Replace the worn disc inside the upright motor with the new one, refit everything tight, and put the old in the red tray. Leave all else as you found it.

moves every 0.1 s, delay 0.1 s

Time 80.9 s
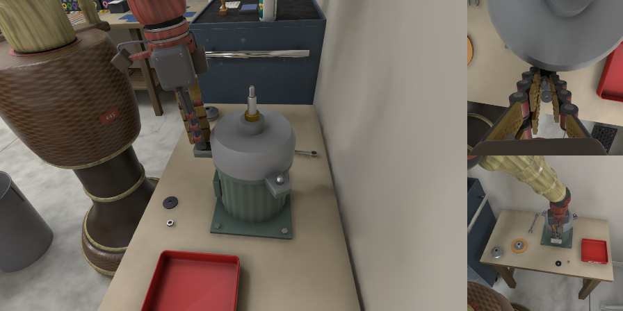C541 R477573349509600499511498401012e415427394

R499499501498483500500
R499499501496461499500
R499499501494448498500
R498498501492445496500
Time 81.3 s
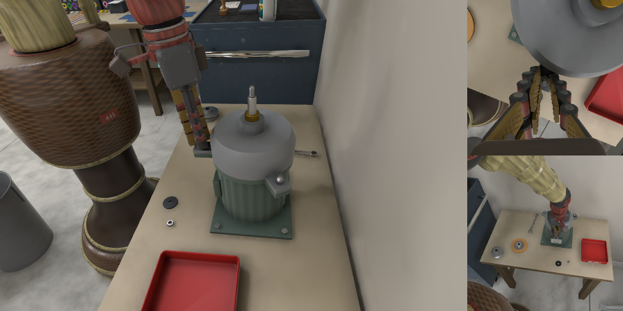C541 R477573349511599499545494411012e415427394

R498498501491444497500
R498498501491443499500
R498498500491443501500
R498498500491443502500
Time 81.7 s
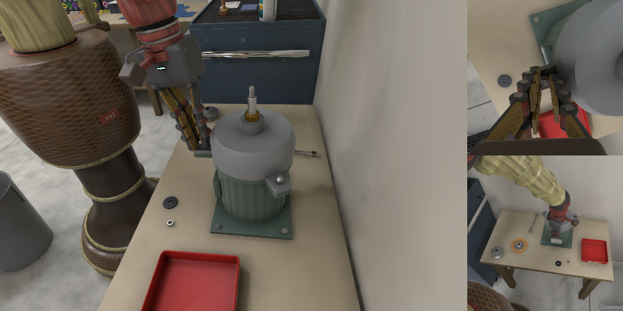C541 R477573349515599498595485472012e412426395

R499498500492442503500
R499499500493442506500
R499499500495457506500
R499499500497479503500
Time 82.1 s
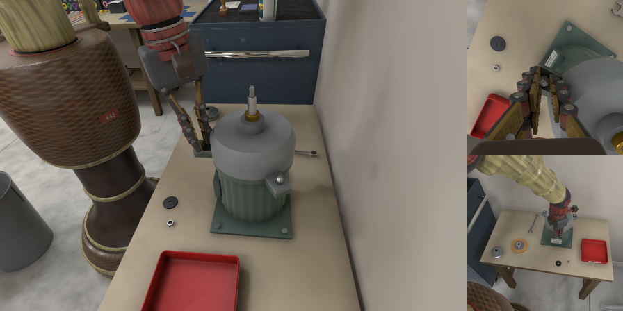C541 R477573349510600499586492551012e413428395

hold
hold
R498499499500500500510
R498499499500500500508
hold
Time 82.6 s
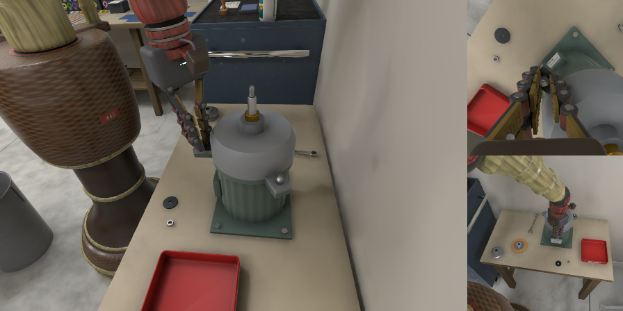C541 R477573349509600499580494560012e414428395

hold
hold
hold
hold
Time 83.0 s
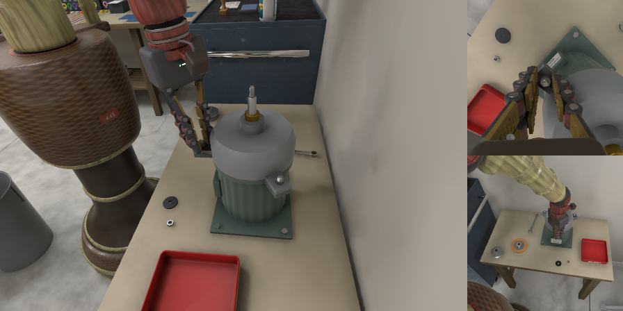C541 R477573349509600499580494560020e414428395

R499496500501515500500
R499492500503537499500
R498492501505552499500
R498494500505557499500
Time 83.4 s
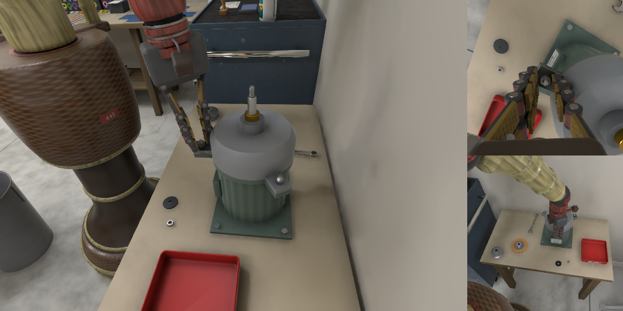C541 R477572349509600499595492529020e414427395

R498497499505558499500
R498498500505558499500
R500498497505558499500
R500499498506558499500
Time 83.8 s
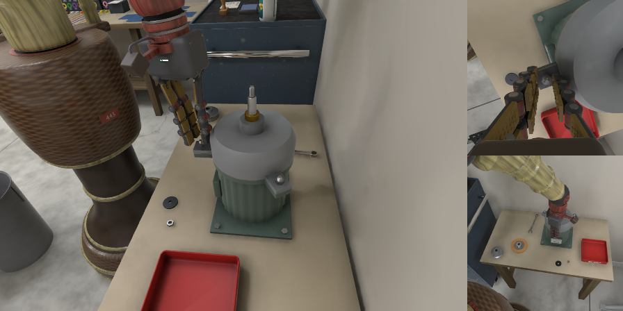C541 R477571350509600498586492449020e413426396

R500502499506558499500
R500505501505558499490
R499505501504544499500
R500501501502521499500
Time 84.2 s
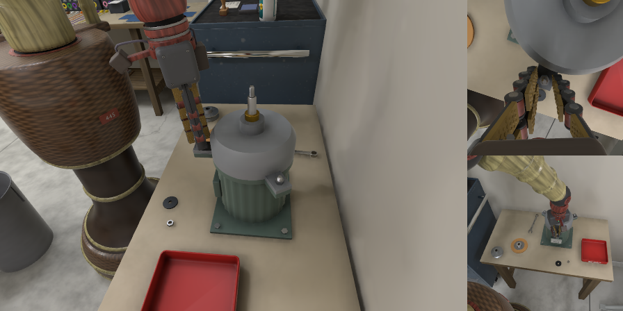C541 R477573349508600499521497402020e415427395

hold
R499498500
hold
hold
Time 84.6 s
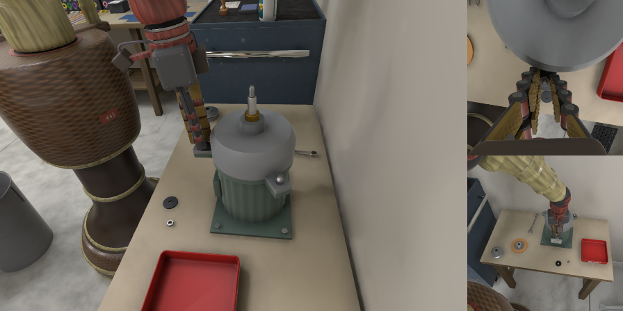C541 R477573349509600499511498401013e415427394

R498498501500500500496
hold
Re500508500
hold
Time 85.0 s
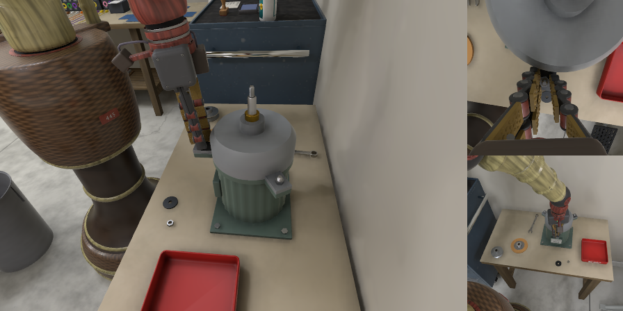C541 R477573349509600499511498401012e415427394

R498498501498486500500
R498498501496463499500
R498498501494448498500
R498498501493444497500
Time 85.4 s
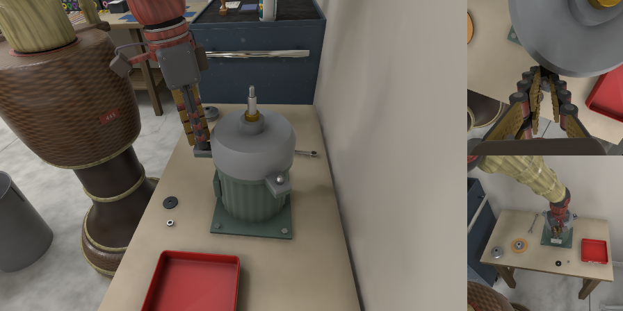C541 R477573349510599499543494410012e414427395

R498498501492444497500
R498498501491443499500
R498498500491442501500
R498498500491442501500
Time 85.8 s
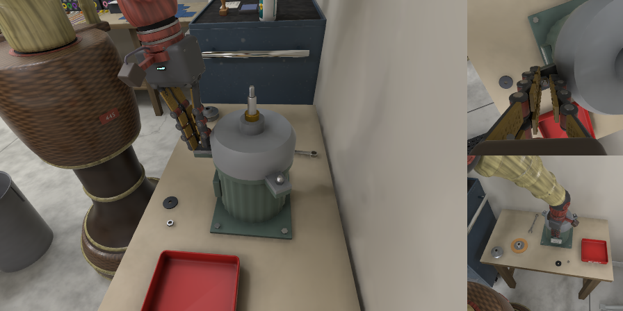C541 R477573349515599498594486469012e412427396

R499498500492442502500
R499498500492442505500
R499498500494454506510
R499499500497476504508
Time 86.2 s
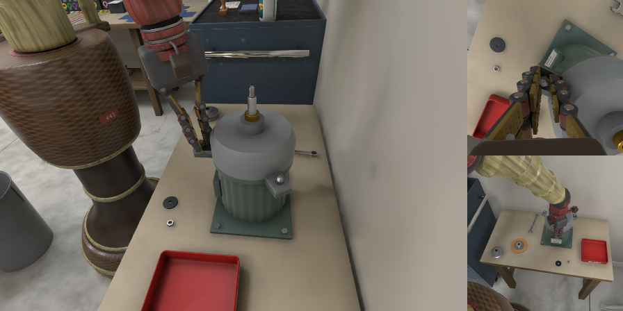C541 R477573349510599499587492549012e412428396

hold
hold
hold
hold
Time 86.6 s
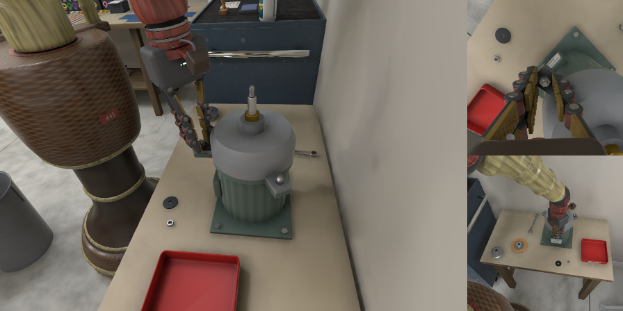C541 R477573349508600498580494560020e413429396

R499496500501513499500
R499492500503535499500
R498491500505551499500
R497494499505557499500
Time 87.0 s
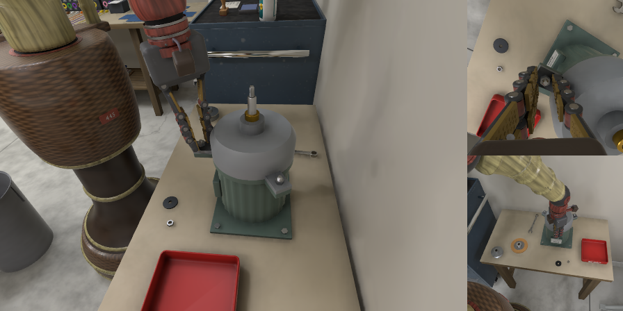C541 R477572349508600499595492531020e413428396

R497498499505558499500
R498499500506558499500
R500498500506558499500
R501498500505558499500
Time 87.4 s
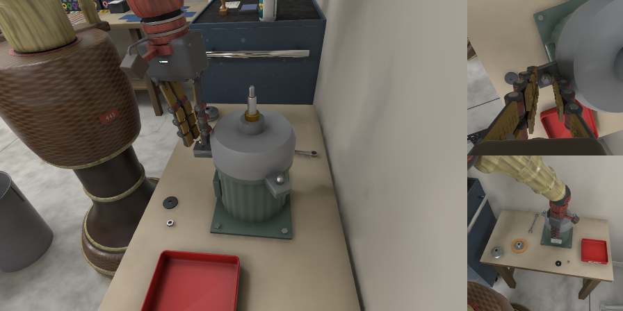C541 R477571349509600499586492450020e413427396

R501501500505557499500
R500504500505557499500
R499505500504545499490
R499502500502524499500
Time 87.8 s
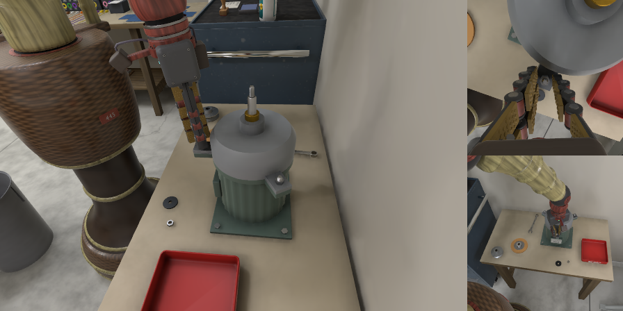C541 R477573349508600499523497403020e414427395

hold
hold
hold
hold
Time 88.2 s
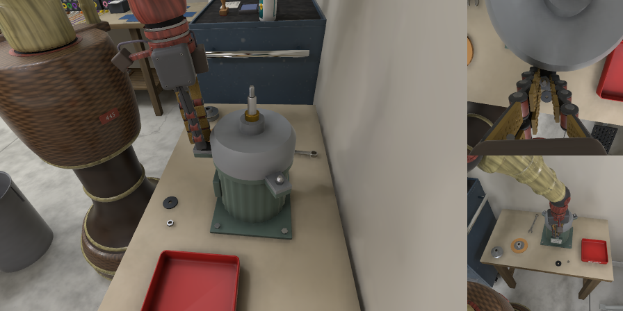C541 R477573349509600498510497401013e414427395

R499498501499487500496
R499498501497465499500
R499498501494449498500
R498498501492445497500
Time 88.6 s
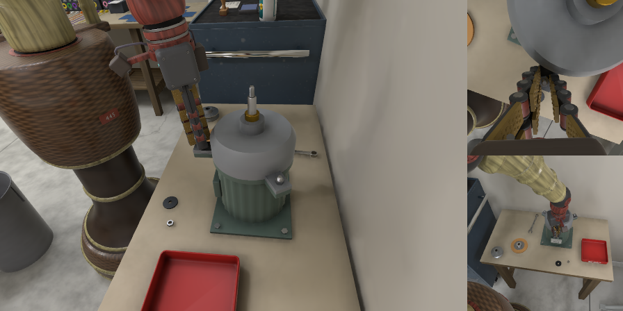C541 R477573349511599499550494414012e413427395

R498498501491445497500
R498498501492444499500
R498498500491443501500
R498498500491442501500
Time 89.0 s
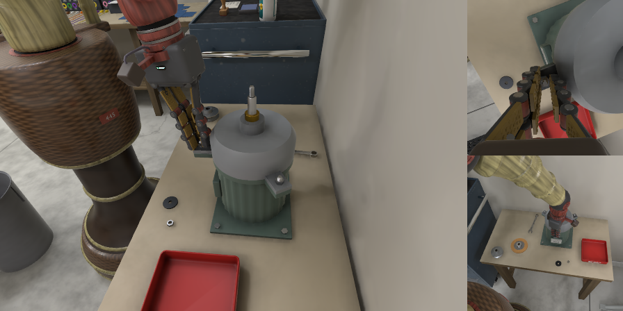C541 R477573349515599498594486468012e411427396

R499498500492442502500
R499498500493442505500
R499499500494453506510
R499499500497475504508
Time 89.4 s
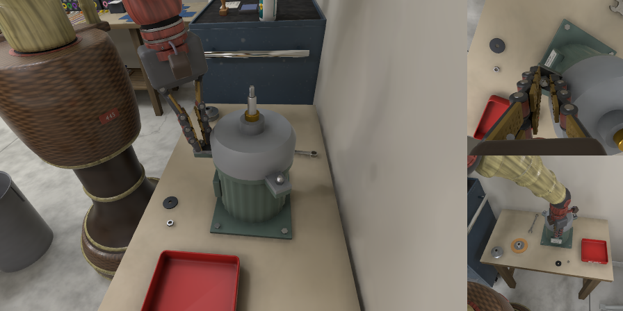C541 R477573349511599499587491548012e412428396

hold
hold
hold
hold
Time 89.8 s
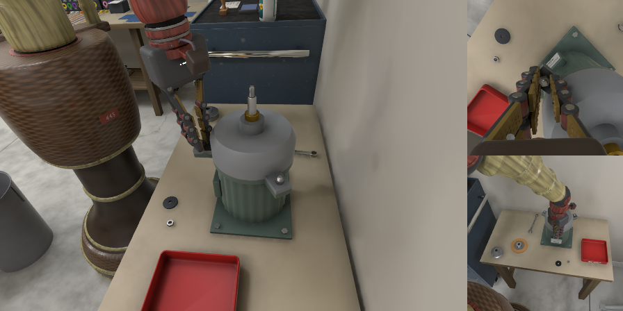C541 R477573349508600499580494559016e413429396

hold
R499498500
R499496500501510499500
R499493500503532499500
R498492500504550499500
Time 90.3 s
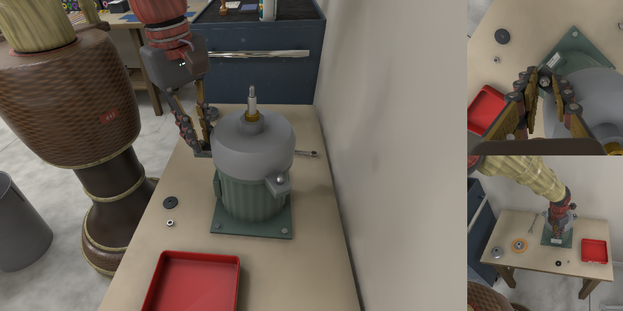C541 R477573349509600499583493555020e413428396

R498494500505557499500
R498497500505558499500
R498498499505558499500
R499498498505558499500
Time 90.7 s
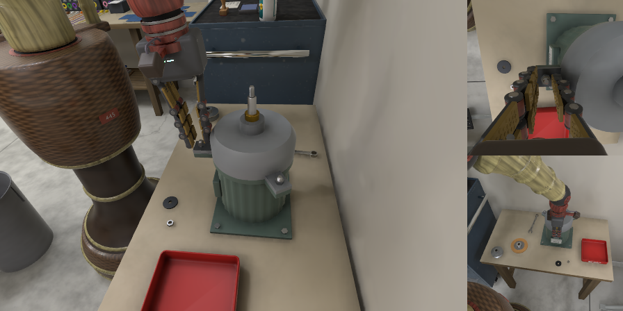C541 R477571350509600499598491481020e413427396

R500498495506558499500
R500501497506558499500
R500504500505558499500
R500505502504547499490
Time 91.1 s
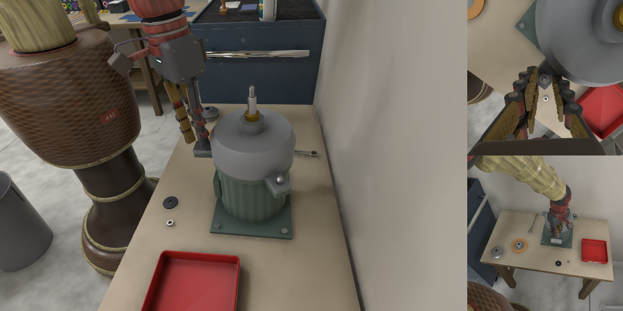C541 R477571349509600499552495414020e413427395

R499502501502525499500
R499499500501508500500
hold
hold
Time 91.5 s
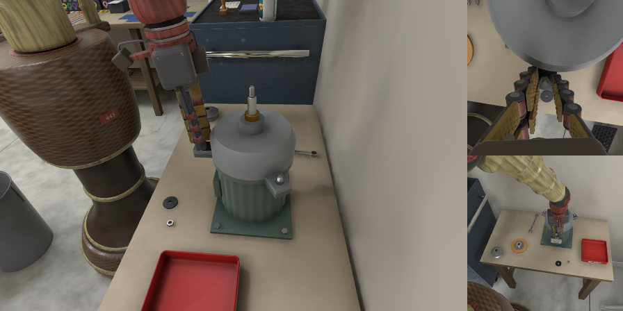C541 R477573349509600499511498401015e414427395

R499499501500499500496
hold
hold
R499498501499490499500
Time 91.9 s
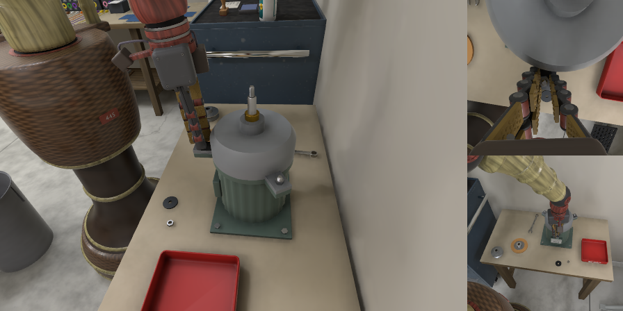C541 R477573349508600499511498401012e414427395

R499498501497468499500
R499498501494450498500
R498498501492445497500
R498498501492445496500
